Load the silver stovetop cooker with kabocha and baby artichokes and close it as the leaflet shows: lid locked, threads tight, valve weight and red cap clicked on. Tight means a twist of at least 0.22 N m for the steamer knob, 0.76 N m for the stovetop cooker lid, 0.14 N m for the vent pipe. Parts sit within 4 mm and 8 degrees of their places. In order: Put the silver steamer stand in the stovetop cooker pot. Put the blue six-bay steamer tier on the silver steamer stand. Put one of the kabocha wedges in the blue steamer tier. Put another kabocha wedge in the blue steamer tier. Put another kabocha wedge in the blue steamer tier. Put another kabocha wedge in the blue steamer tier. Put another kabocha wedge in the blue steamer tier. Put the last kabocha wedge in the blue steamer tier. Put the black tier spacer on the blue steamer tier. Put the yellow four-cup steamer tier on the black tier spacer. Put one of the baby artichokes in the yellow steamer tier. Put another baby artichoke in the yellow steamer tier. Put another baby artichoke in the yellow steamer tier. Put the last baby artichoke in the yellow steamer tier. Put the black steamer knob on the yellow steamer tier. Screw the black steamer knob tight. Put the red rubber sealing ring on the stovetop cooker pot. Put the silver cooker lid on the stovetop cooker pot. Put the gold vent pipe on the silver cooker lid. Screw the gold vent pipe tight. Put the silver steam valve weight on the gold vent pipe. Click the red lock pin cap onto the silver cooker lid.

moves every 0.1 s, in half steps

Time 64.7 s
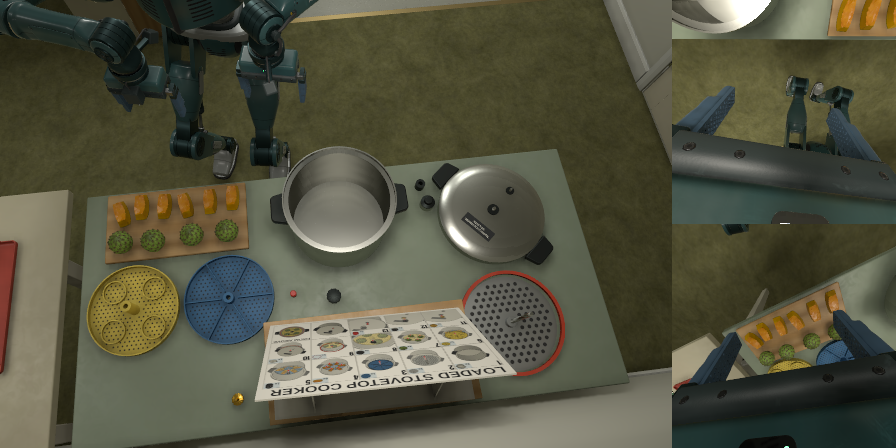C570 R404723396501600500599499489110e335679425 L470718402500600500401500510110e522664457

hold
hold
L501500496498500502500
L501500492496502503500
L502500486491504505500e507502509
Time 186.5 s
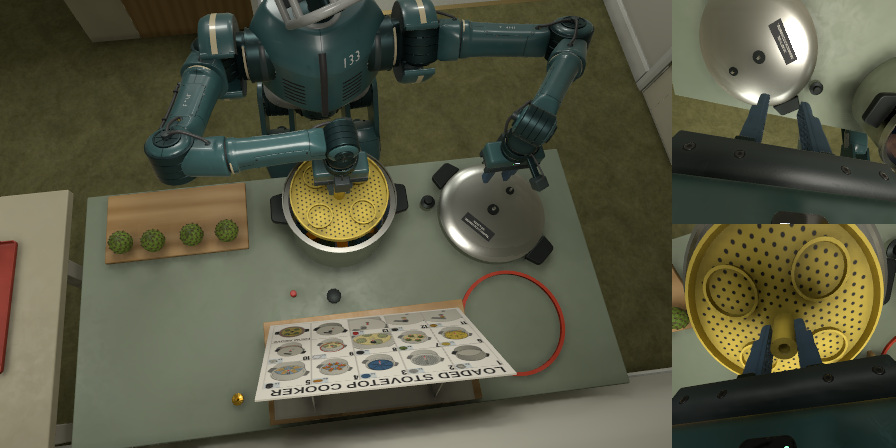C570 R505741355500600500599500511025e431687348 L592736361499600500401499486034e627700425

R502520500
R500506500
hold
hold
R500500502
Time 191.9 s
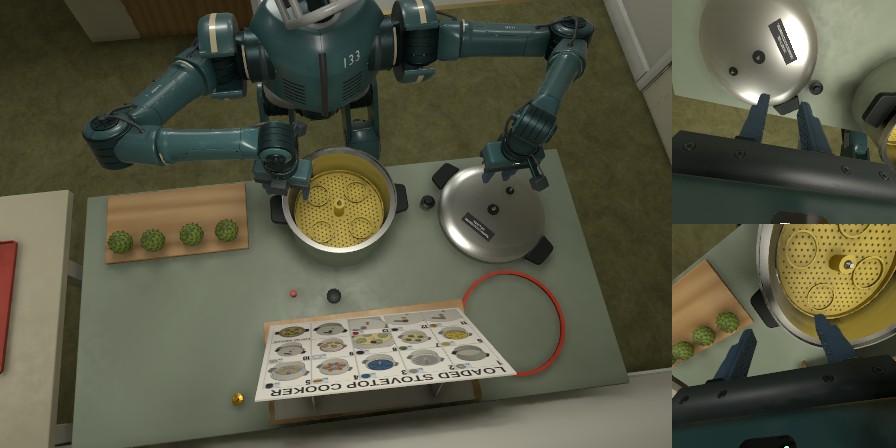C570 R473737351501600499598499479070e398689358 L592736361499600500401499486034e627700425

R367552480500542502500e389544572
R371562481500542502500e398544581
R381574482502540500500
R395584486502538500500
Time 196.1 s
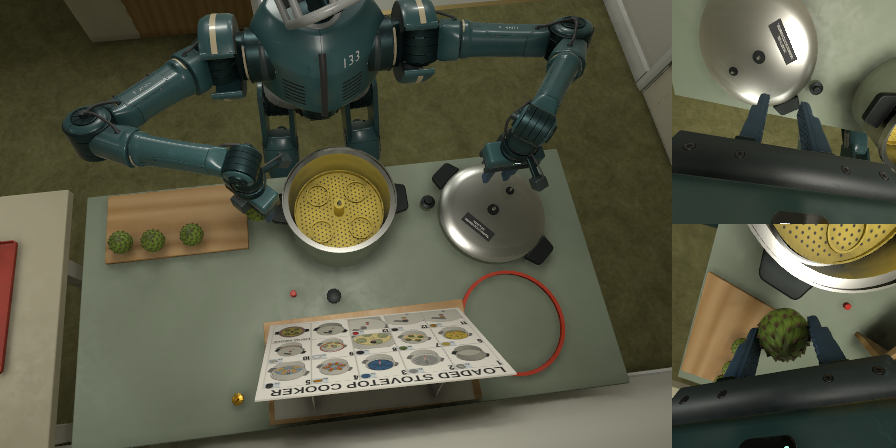C570 R463742344499600500578500438055e391693362 L592736361499600500401499486034e627700425

R620448492e608454448
R618472492e609462458
R606496492
R579532495
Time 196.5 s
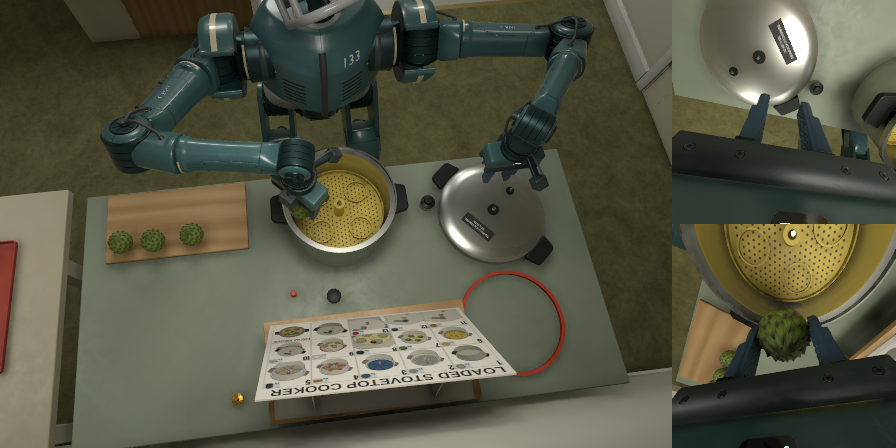C570 R488735343499600500578501438055e414685352 L592736361499600500401499486034e627700425

R551560495
R523578497
R506580499
R500564500
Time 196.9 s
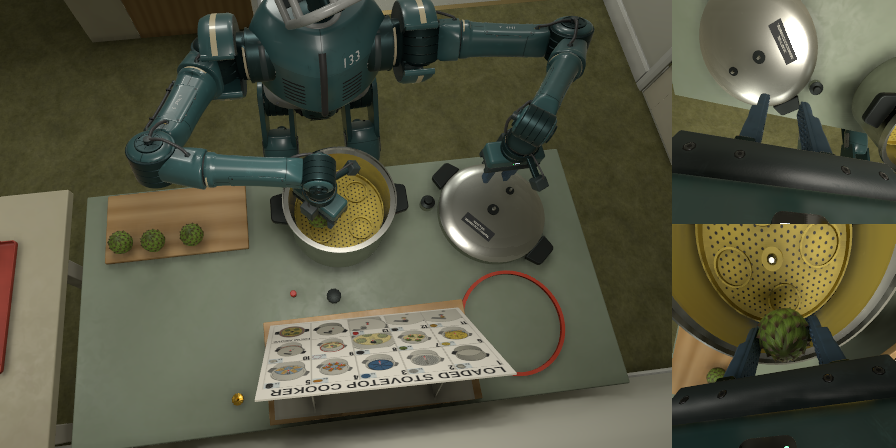C570 R495749342499600500578500438055e420692348 L592736361499600500401499486034e627700425

R500542500
R500520500
hold
R498500500
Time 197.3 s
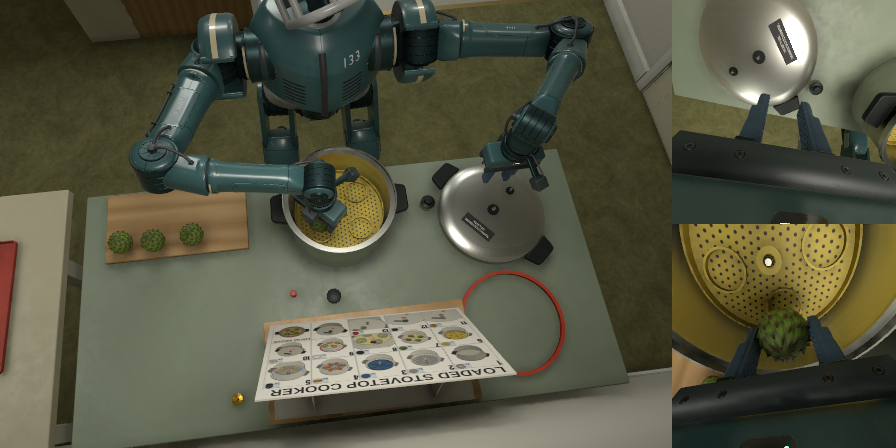C570 R495755342500600500578500438055e420695348 L592736361499600500401499486034e627700425

hold
R500502500
R500518498
R502536498
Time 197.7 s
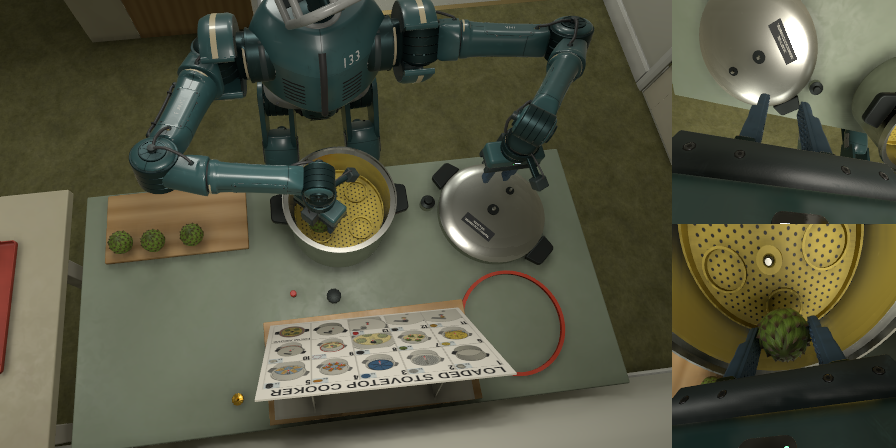C570 R495757342500600500578500438055e420695347 L592736361499600500401499486034e627700425

R500552500
R500560500
R500552500e503518496
R500536500
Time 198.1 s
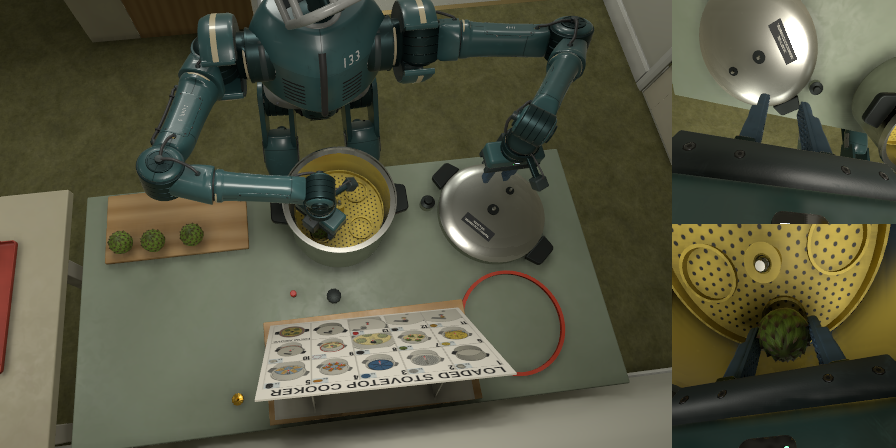C570 R495768342500600500578500438055e421701346 L592736361499600500401499486034e627700425

R500520500
R500514502
R500506500
R500502500500500500513
